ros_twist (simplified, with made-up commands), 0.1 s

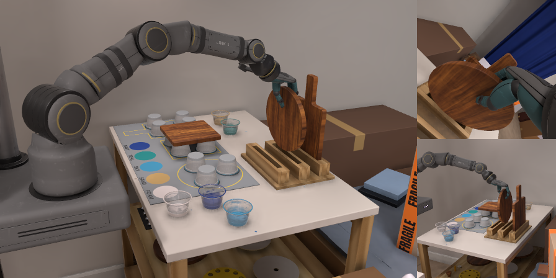R 711 207 219, 18 1 -98, 98 6 18, 9, tips 13 27 104, 20 49 105, 7 48 105. Base. Camera 53 -870 616, 33 86 -38, 94 -35 0

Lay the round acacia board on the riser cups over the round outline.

twist: {linear: {x: -0.192, y: -0.009, z: 0.065}, angular: {x: -0.11, y: 0.43, z: 0.82}}
gripper: {position: 0.000}
thumb: {thumb_x: 0.000, thumb_y: 0.000, thumb_z: 0.000}
index: {index_x: 0.000, index_y: 0.000, index_z: 0.000}
middle: {middle_x: 0.000, middle_y: 0.000, middle_z: 0.000}
cmd_vel: {linear: {x: 0.000, y: 0.000}, angular: {z: 0.00}}
